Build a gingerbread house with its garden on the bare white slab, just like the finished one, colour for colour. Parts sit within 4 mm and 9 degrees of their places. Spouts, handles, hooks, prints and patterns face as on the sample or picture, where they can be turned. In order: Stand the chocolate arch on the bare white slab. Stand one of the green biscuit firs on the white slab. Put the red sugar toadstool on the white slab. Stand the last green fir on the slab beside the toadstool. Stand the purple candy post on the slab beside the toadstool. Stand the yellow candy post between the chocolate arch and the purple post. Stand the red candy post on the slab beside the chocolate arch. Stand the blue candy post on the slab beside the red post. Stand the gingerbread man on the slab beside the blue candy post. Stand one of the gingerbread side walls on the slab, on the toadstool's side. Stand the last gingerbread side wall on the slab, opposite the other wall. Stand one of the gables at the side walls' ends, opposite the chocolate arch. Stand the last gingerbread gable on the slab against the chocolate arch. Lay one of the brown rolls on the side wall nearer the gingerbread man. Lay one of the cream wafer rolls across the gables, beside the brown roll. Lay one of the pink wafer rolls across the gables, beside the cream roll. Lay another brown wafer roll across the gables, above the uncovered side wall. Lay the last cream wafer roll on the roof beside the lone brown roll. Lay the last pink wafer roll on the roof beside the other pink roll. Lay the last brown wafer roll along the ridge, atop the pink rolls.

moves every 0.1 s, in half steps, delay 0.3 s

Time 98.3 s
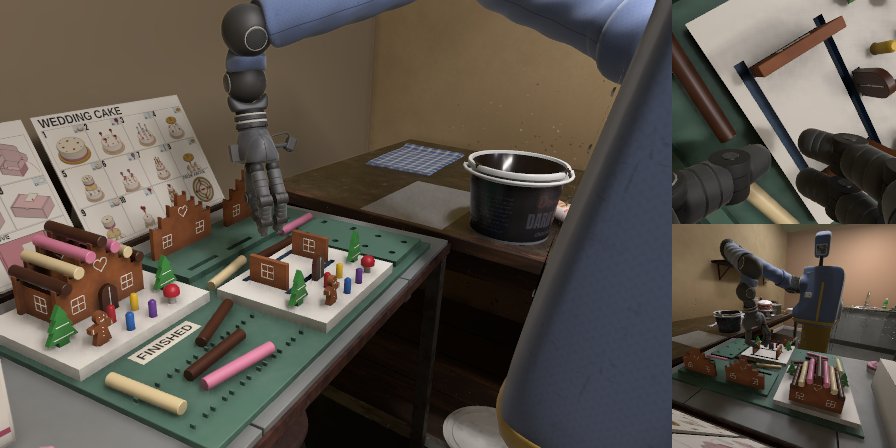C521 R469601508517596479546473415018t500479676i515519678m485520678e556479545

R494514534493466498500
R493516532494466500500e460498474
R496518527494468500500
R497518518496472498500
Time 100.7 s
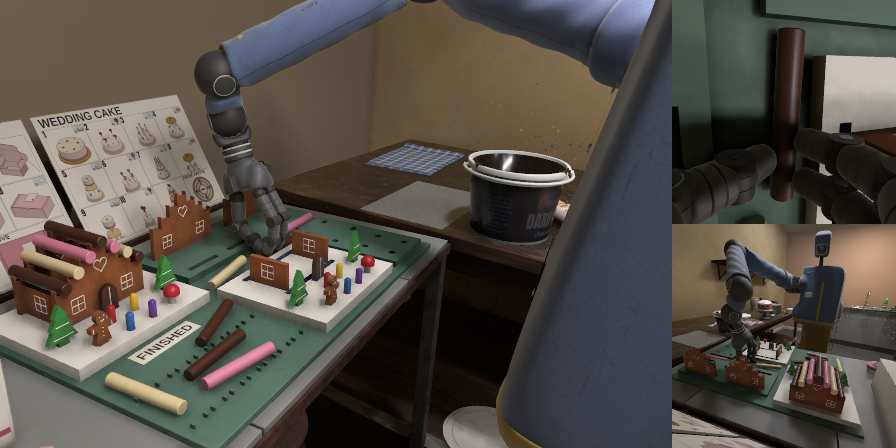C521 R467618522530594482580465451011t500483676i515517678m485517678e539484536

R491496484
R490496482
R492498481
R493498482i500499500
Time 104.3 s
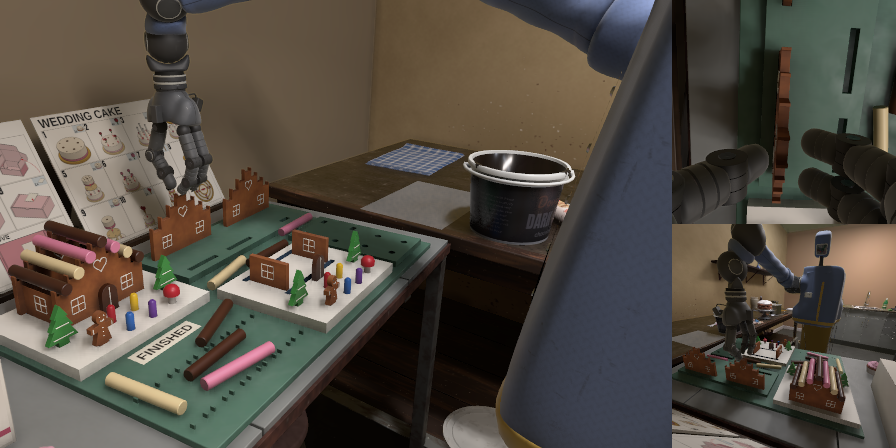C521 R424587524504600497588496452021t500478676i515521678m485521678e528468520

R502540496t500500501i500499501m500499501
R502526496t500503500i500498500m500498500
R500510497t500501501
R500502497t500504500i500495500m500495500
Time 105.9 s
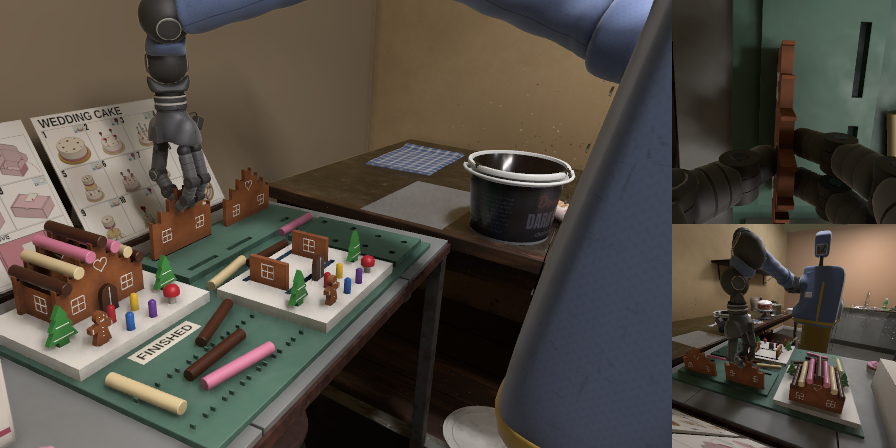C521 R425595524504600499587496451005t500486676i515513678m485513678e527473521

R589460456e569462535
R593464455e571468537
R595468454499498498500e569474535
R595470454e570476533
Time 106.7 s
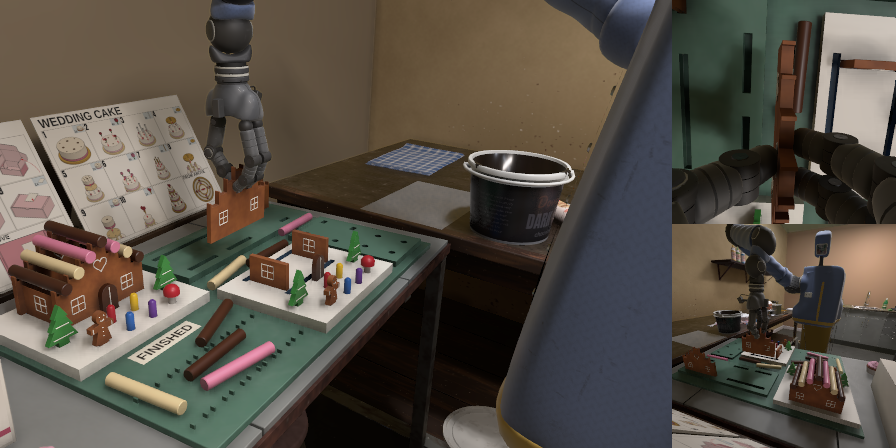C521 R458579509503600499587497452004t500486676i515513678m485513678e554457534

R519518489e503514510
R503514495e497512505
R499504496499500498500e497508503
Re500504503
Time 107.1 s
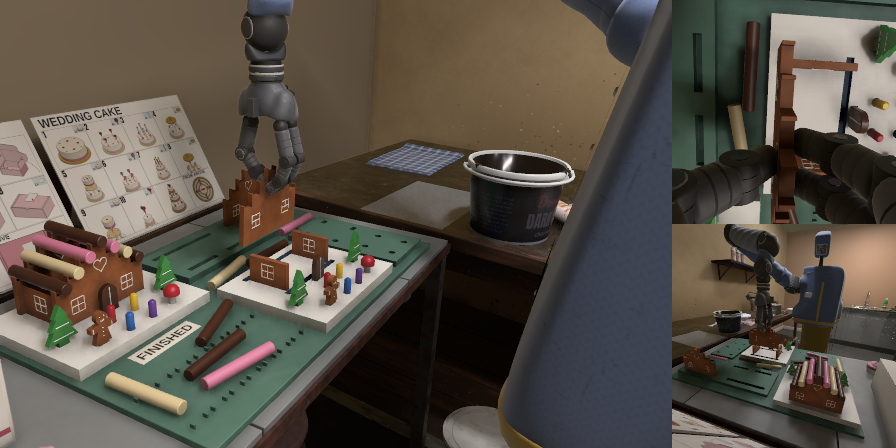C521 R472579502503600499587497452004t500486676i515513678m485513678e565456539

hold
hold
R500504497499500496500
R497514497498500494500
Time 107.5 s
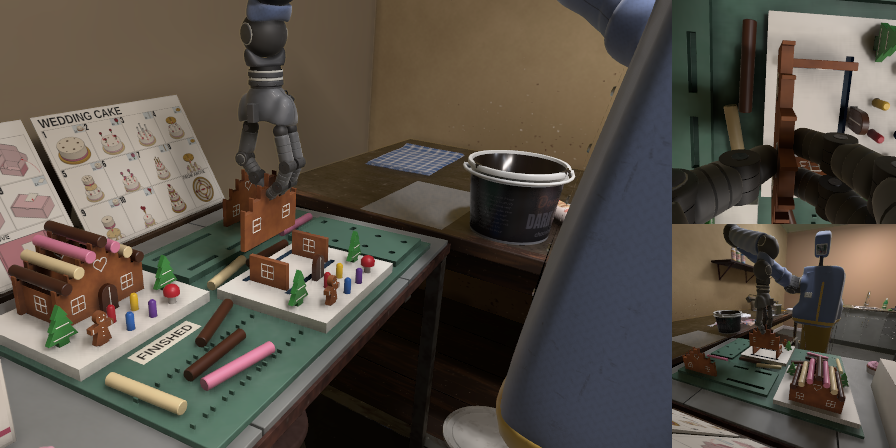C521 R472580502504600498587496452004t500486676i515513678m485513678e565456539

R496532498
R499544498
R503544497
R502532496
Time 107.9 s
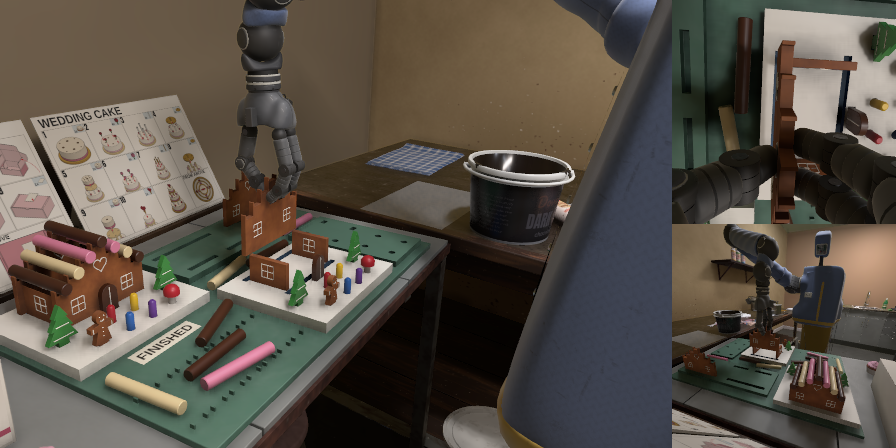C521 R471584502506600497587493452004t500486676i515513678m485513678e562459539

R500516497
hold
hold
hold
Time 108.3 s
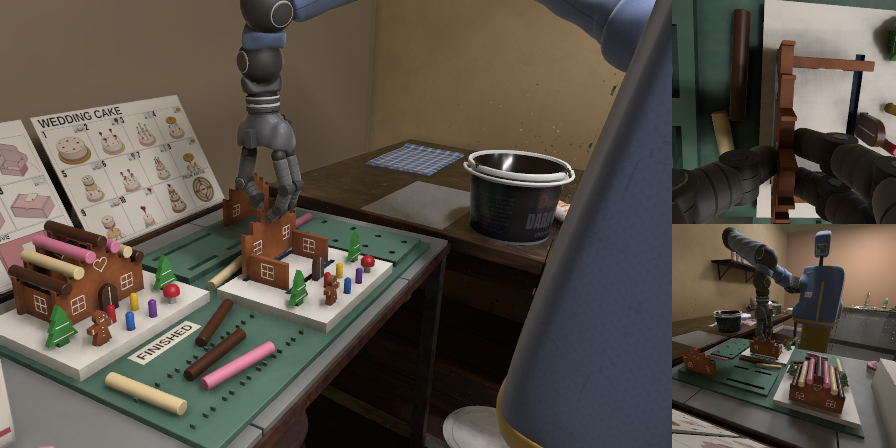C521 R471592502506600497587493452004t500486676i515513678m485513678e560463540

R500500497
R500504497
R500504497
R500504497
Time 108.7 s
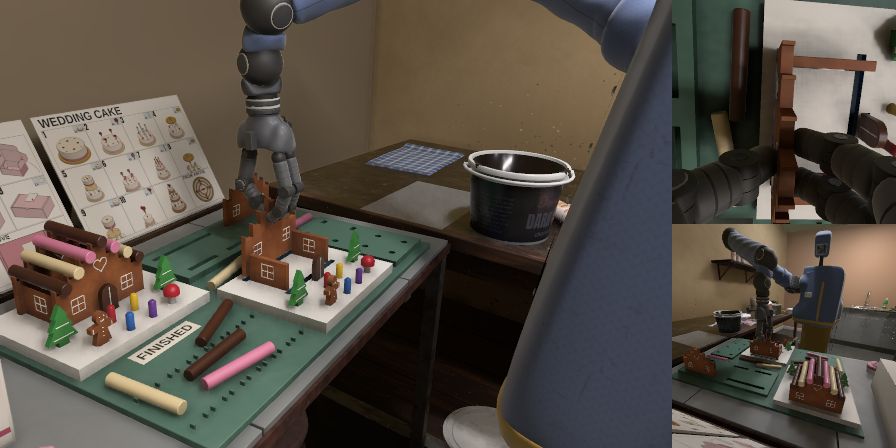C521 R471592502506600497587493452004t500486676i515513678m485513678e560464541

R500504497
R500506497
R500508497e493504498
R500510497
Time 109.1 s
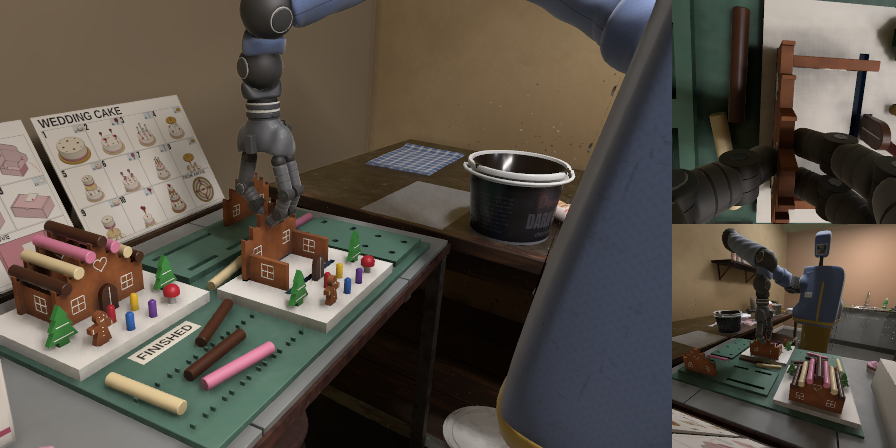C521 R471594502506600497587493452004t500486676i515513678m485513678e560465541

R500506497
R500504497
hold
hold
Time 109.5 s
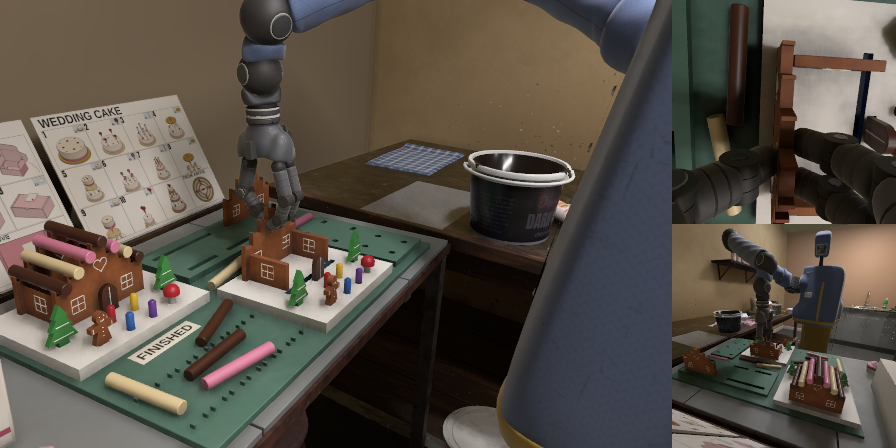C521 R471597502506600497587493452004t500486676i515513678m485513678e559465541

hold
Rt500506497i500495498m500495498
R503494497t500499500i500499500m500499500
Rt500498500i500502500m500502500
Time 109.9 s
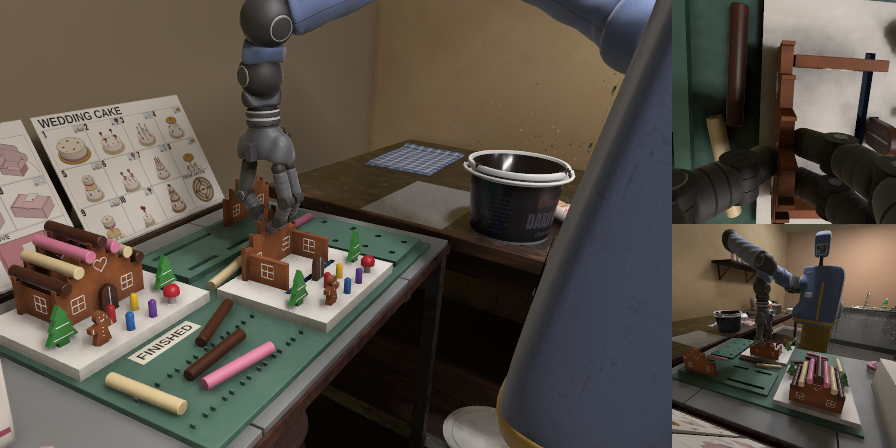C521 R471597502506600497587493452004t500486676i515513678m485513678e559466541

R500492497t500498500i500503500m500503500
R499486498t500497500i500504500m500504500
R500476497
R500460497i500503500m500503500
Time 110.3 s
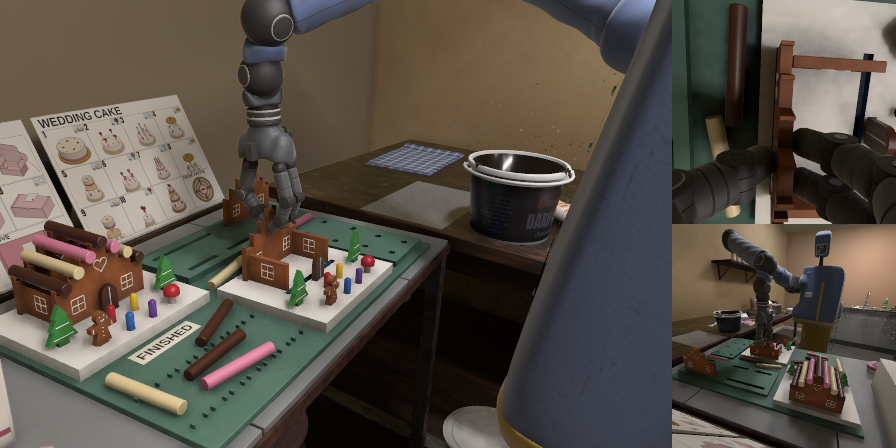C521 R472597502506600497587493452008t500483676i515514678m485514678e559466541

R498442501t500499500
R496420511t500499500
R494406524i500501500m500501500e524450485
R488410542501500502500
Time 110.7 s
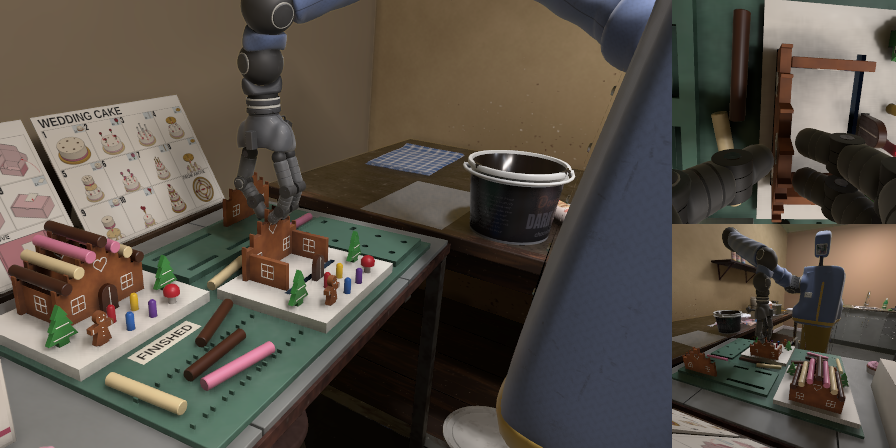C521 R471590502506600497587493452014t500481676i515518678m485518678e560463540

R479424562t500499500
R475450582
R472476594
R469490600e485506497
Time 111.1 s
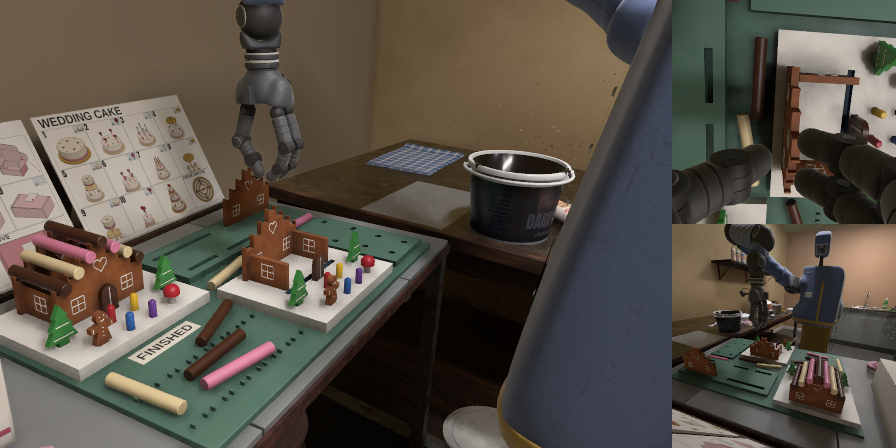C521 R469572510505600497587494452016t500480676i515519678m485519678e566453538

R469498600e479510497
R471502598503500503500e476514497
R471504598
R469506600
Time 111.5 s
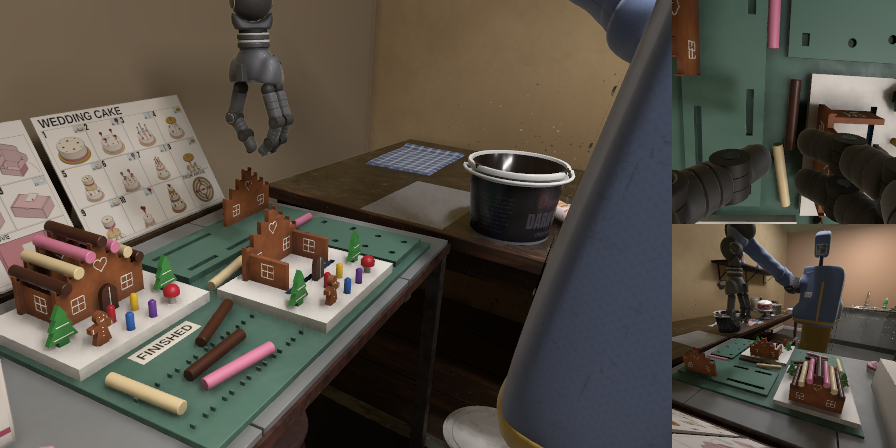C521 R463567531506600497587493452017t500479676i515519678m485519678e565452537

R469512597t500498500i500503500m500503500
R470526594
R473542586
R481560564503498503500
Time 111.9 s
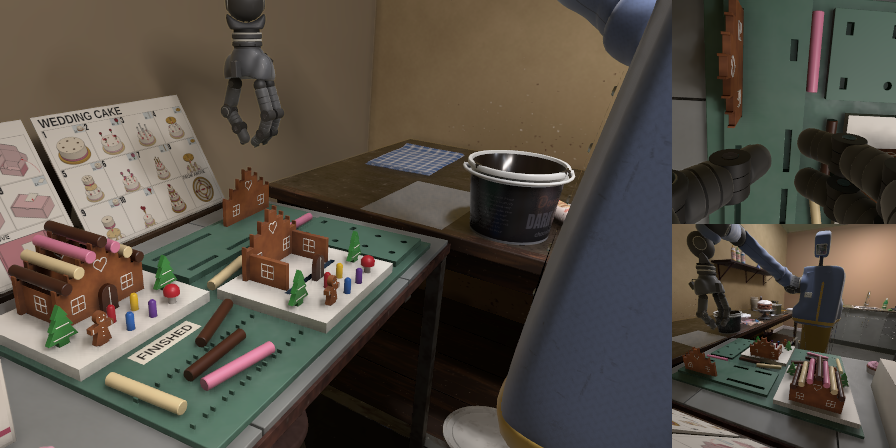C521 R457568554505600496587494451017t500479676i515519678m485519678e560455536

R489570536
R497558515
R500536500
R502514496
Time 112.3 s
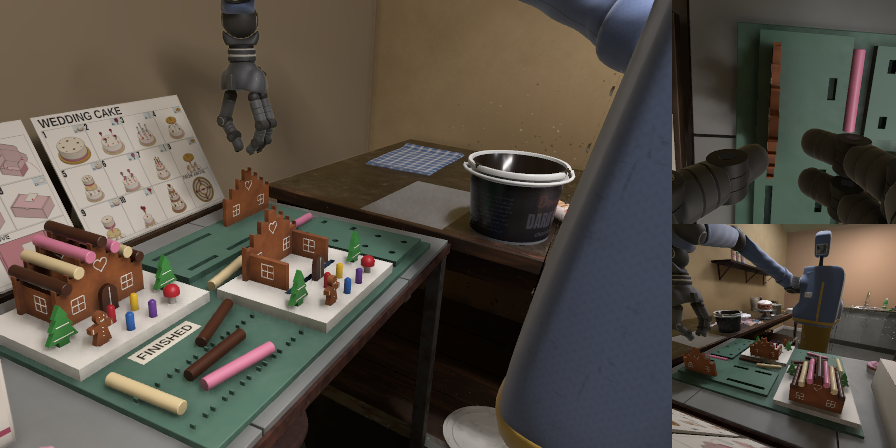C521 R451579571504600496588495452022t500477676i515521678m485522678e551464535

R500502494
hold
hold
R500508497502502499500t500502500i500497500m500497500
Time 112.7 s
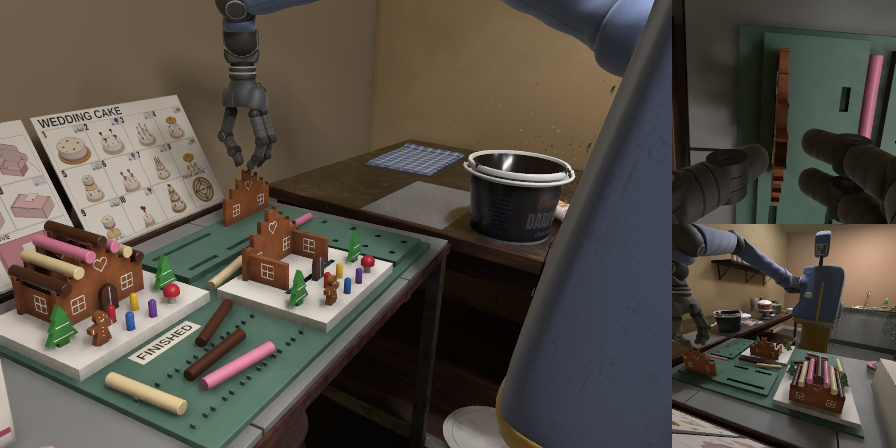C521 R451586572504600497588495452022t500477676i515522678m485522678e550470537

R500520497t500503499i500498499m500498499
R499536496t500502500i500498500m500498500
R500546497503500500500t500504499i500497499m500497499e489548512
R500538497t500500501i500499501m500499501e492546512
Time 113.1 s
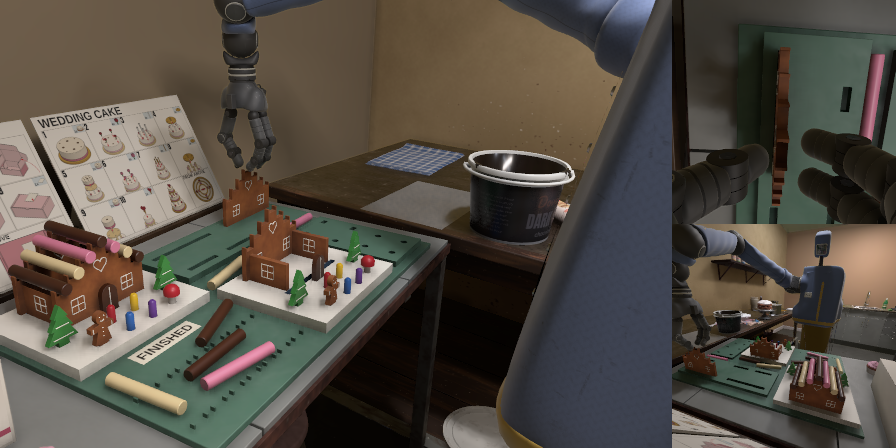C521 R451588572504600498587495451020t500478676i515521678m485521678e549470537

R500526497t500502500i500498500m500498500
R500510497t500501501
R502504496t500504500i500495500m500495500
Rt500504500
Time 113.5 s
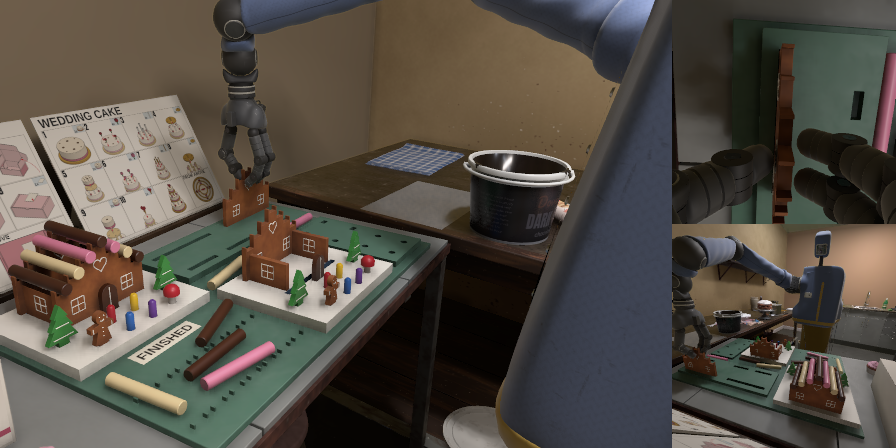C521 R451597572504600499587496451015t500481676i515518678m485518678e548477539

Rt500505500i500496500
Rt500504500i500495500m500495500
Rt500502499i500499499m500499499
Rt500506497i500495498m500495498
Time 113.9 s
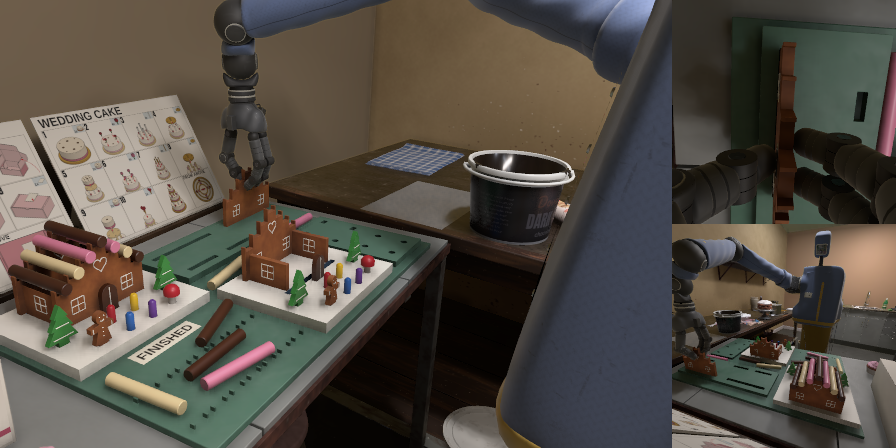C521 R451599572504600499587496451008t500484676i515515678m485515678e548478540

Rt500511494i500491496m500492496
R500494497t500513494i500490496m500490496
R500486497i500490496m500490496
R502476496
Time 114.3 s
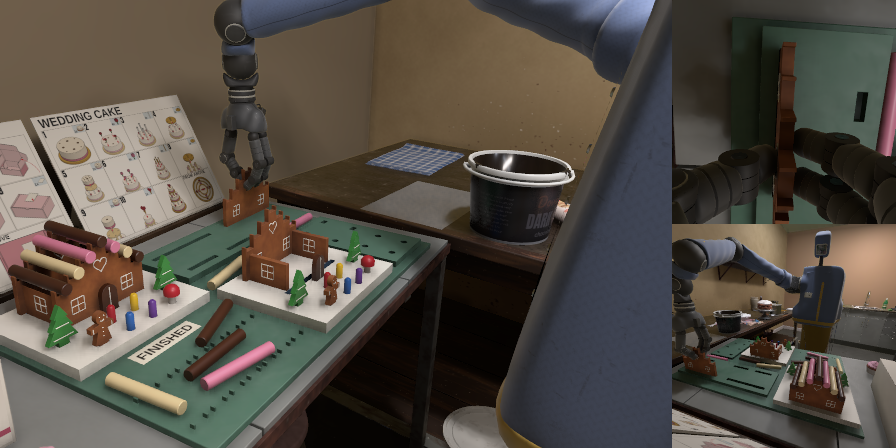C521 R451599572504600499587496451005t500486676i515514678m485514678e548478540

R502466496
R502450496
R500430494
R505416488
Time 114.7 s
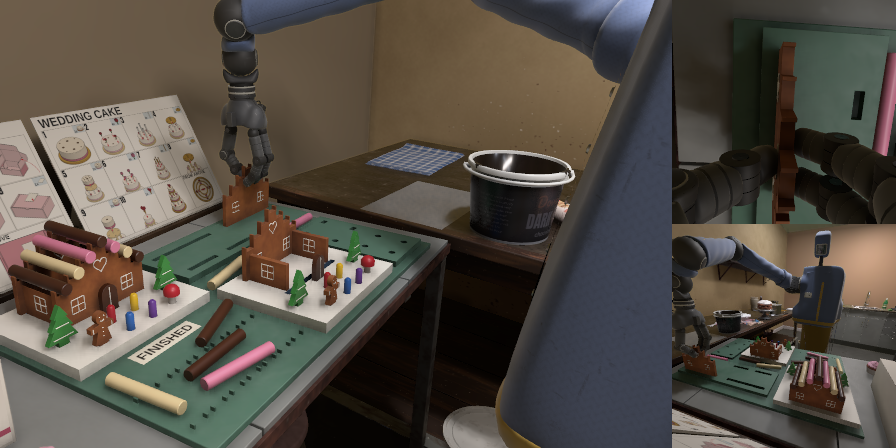C521 R451595572504600499587496451004t500486676i515513678m485513677e549476540

R510404478
R519404463
R526410447
R534430432e537454497
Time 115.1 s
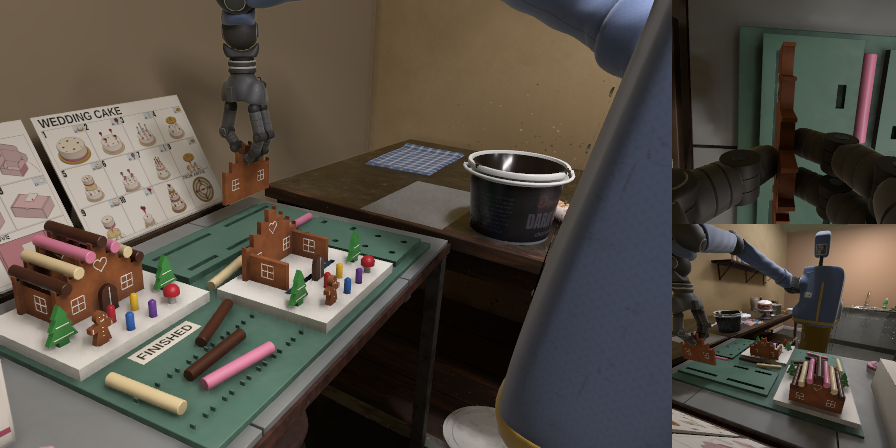C521 R452581571504600499587496451004t500486676i515513678m485513677e551470538

R542452417e544464505
R546470409e544464502
R548484405e541460496
R548488405e538470499
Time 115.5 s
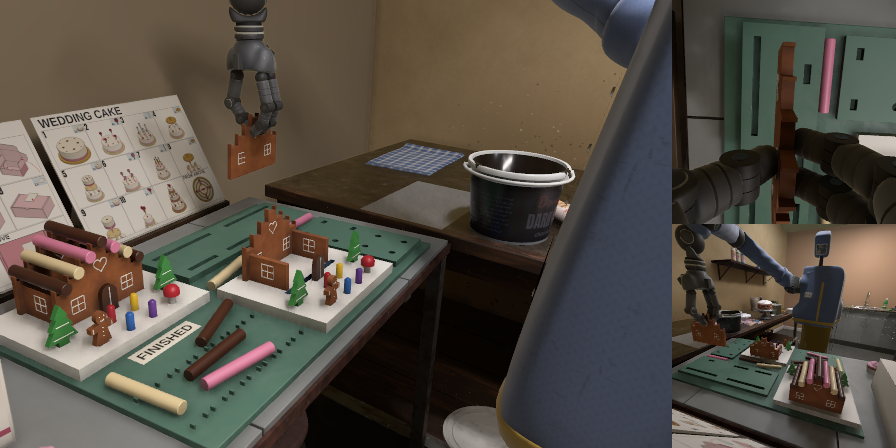C521 R458564558503600500587497451004t500486676i515513678m485513677e560457537

R548490405e538484507
R548490405e535492510
R549490403e531494508
R549490403e528494505
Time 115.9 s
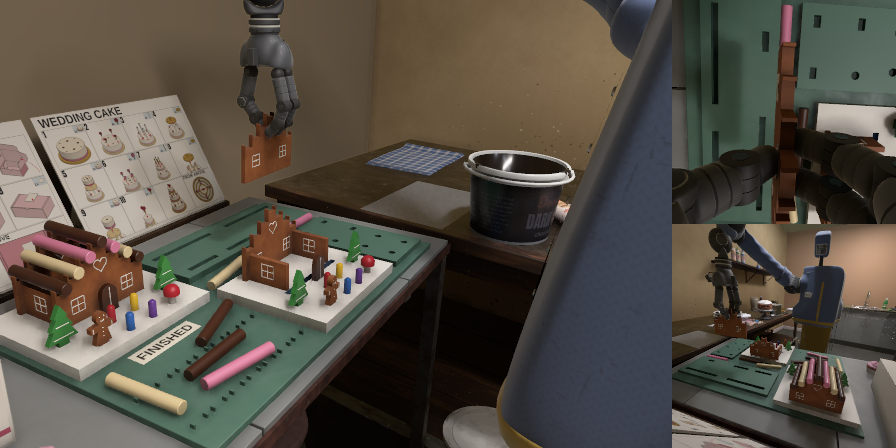C521 R468560538503600500587497451004t500486676i515513678m485513677e571448537

R548488402e525494505
R548494402e521498506
R548504405e514502507
R544524410e505510509
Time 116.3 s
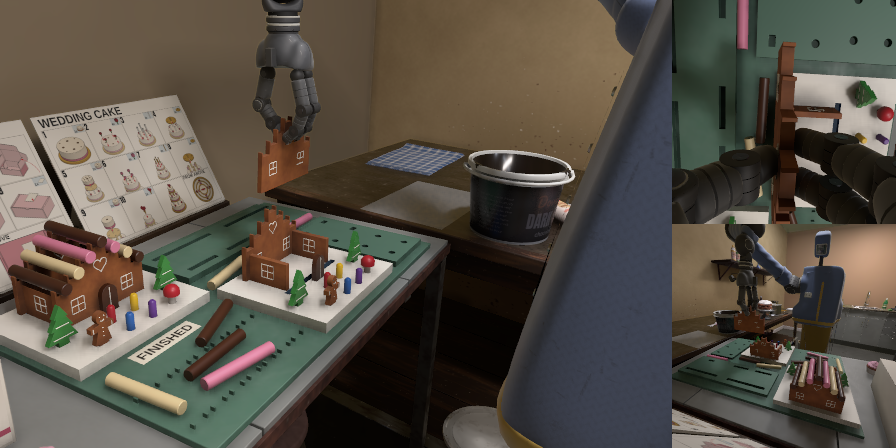C521 R479558518503600500587497451004t500486676i515513678m485513677e579445538

R538550421497498500500e493524514
R528568440e484538519
R517580462e478548521
R507570481e479544518
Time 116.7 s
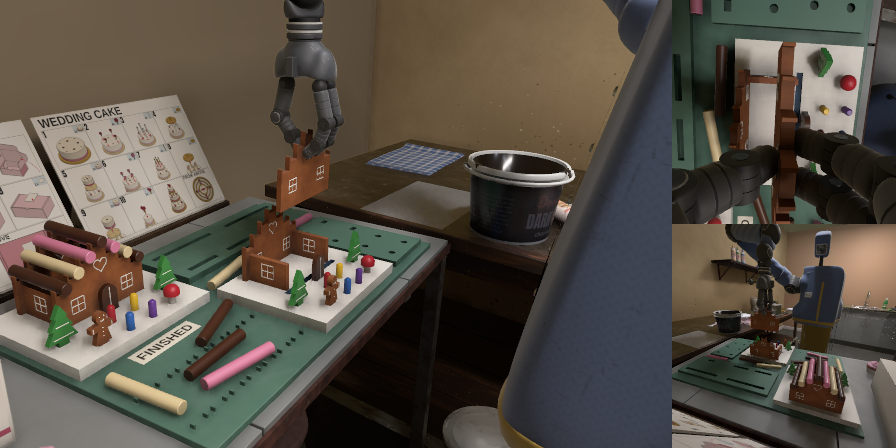C521 R488562498503600500587497452004t500486676i515513678m485513677e582444539

R505550490e486534514
R503524495
R502506496
hold
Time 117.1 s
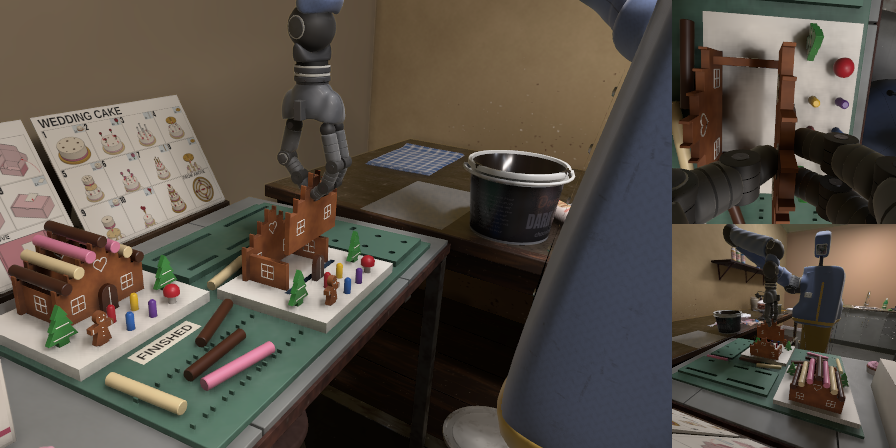C521 R491578492503600499588497452004t500486676i515513678m485513677e578452542

hold
R497500497499502496500
R496506498498502494500
R496518498499500496500
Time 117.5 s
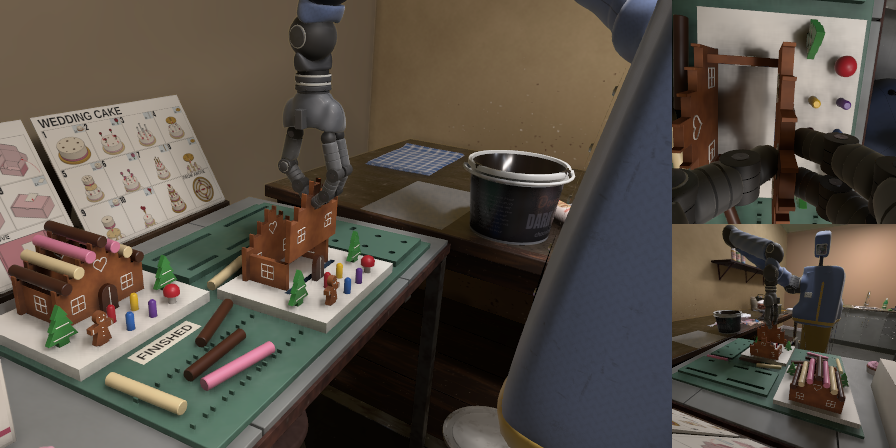C521 R492580491503600499588497452004t500486676i515513678m485513677e577454543

R499530498500500497500
R500536497
R500538497
R500532497500500500500e490520506
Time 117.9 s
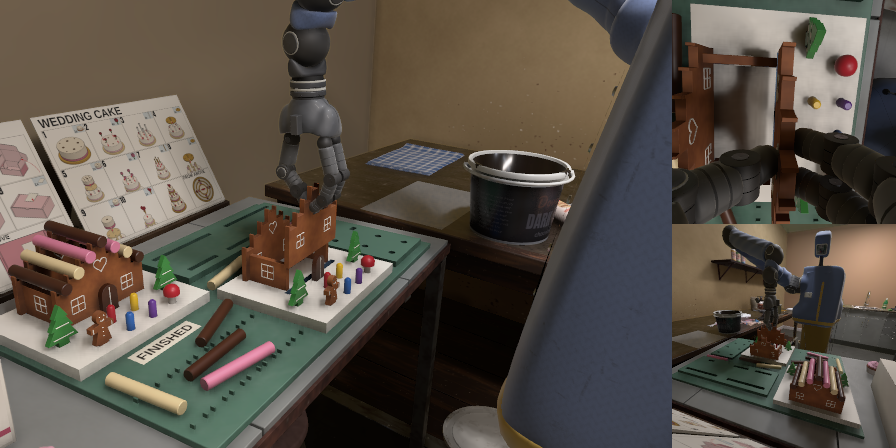C521 R491584491507600498587493452004t500486676i515513678m485513677e573457543

R500520497
R502508496
hold
hold
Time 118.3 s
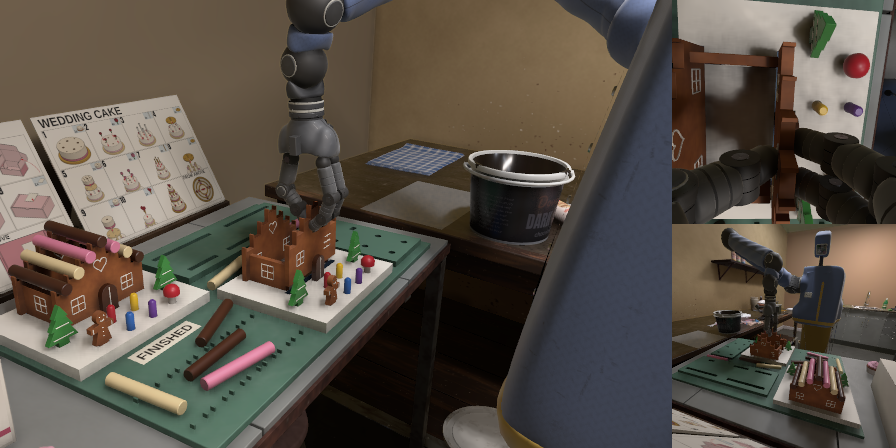C521 R491591492507600497587492451004t500486676i515513678m485513677e570461544

hold
R499500498
R500504497501500502500
R500506497
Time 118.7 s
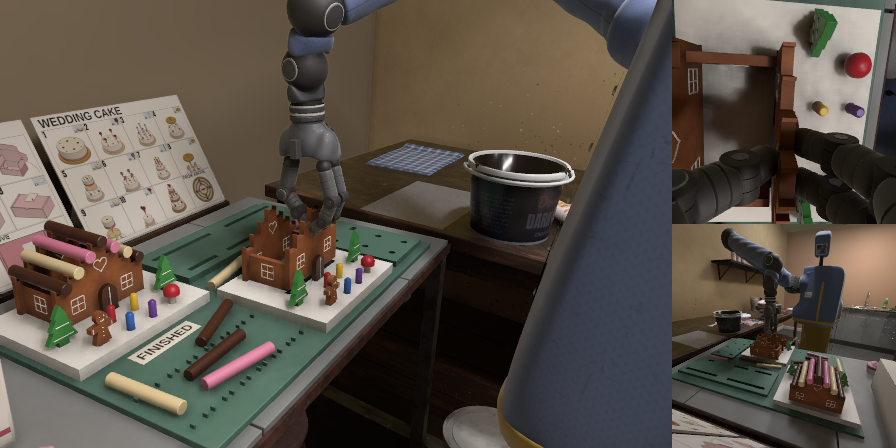C521 R491592491507600498587493452004t500486676i515513678m485513677e570461544

R500504497
R500504497
R500506497
R502508499
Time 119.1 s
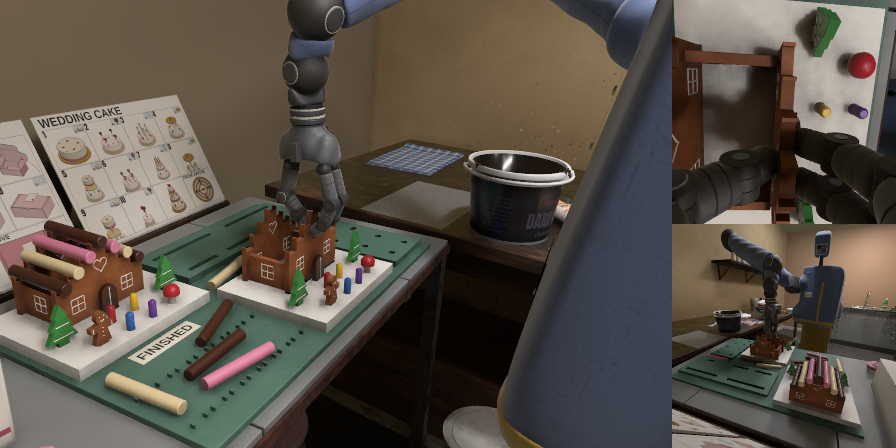C521 R491594491506600498587493452004t500486676i515513678m485513677e570462544

R502508499
R500506497
R500504497
hold
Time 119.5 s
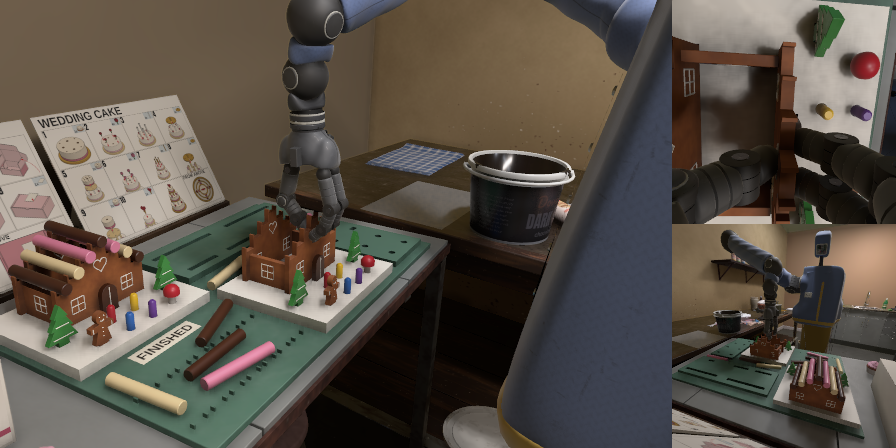C521 R491596492506600498587493452004t500486676i515513678m485513677e569463545

hold
hold
Rt500506498i500495498m500495498
Rt500499500i500499500m500499500
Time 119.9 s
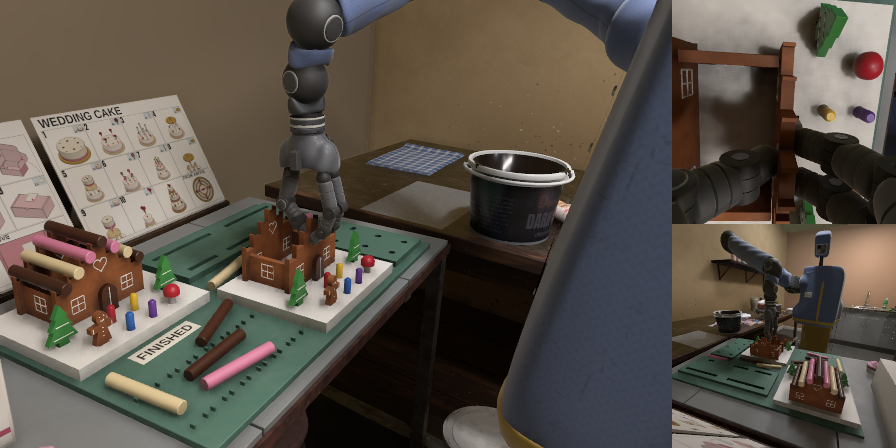C521 R491597492506600498587493452004t500486676i515513678m485513677e569464545

R500496497t500498500i500502500m500502500
R500492497t500498500i500503500m500503500
R500486497t500498500i500504500m500504500
R500478497
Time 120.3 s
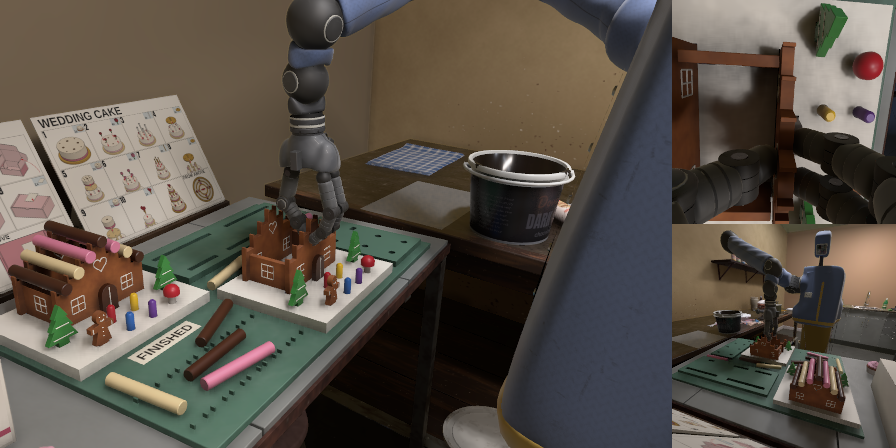C521 R491597492506600498587493452006t500485676i515514678m485514678e569464545

R500462497t500498500
R499444496t500498500i500502500m500502500e516468491
R492426488500496500500t500498500e514456483
R481420477501492502500t500498500e503454476
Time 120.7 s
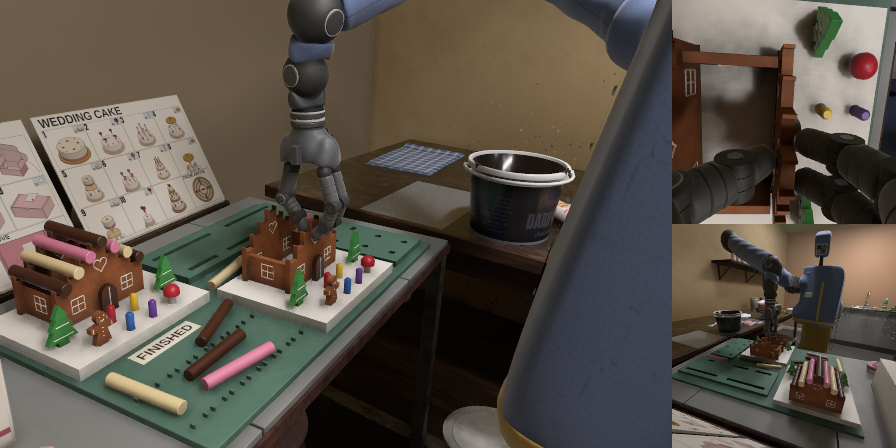C521 R491594492506600498587493451012t500482676i515517678m485517678e570463545

R460446456501490502500e470470471
R440480436501488502500e433488465
R429506426500486503500e414506460
R429520426500486503500e415514462
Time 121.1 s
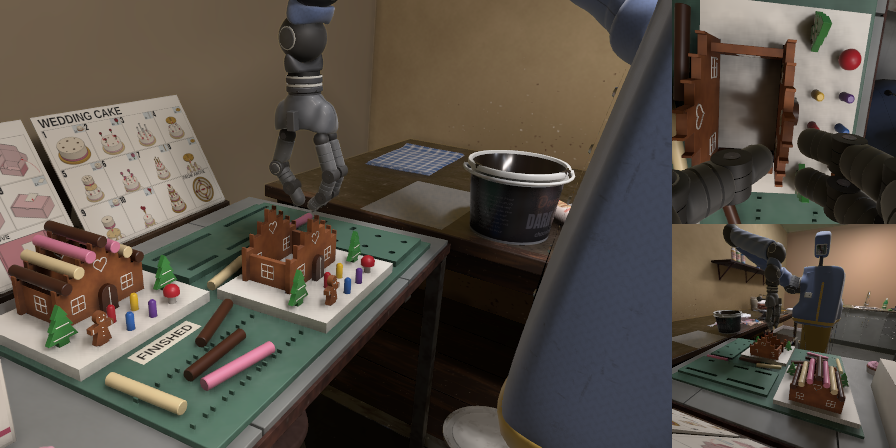C521 R487578487505600499590495456016t500480676i515519678m485519678e570452539

R434526428501486504500e418518462
R435530429500488506500e422522461
R440542433500488506500
R444554437501486504500t500496500i500504500m500504500
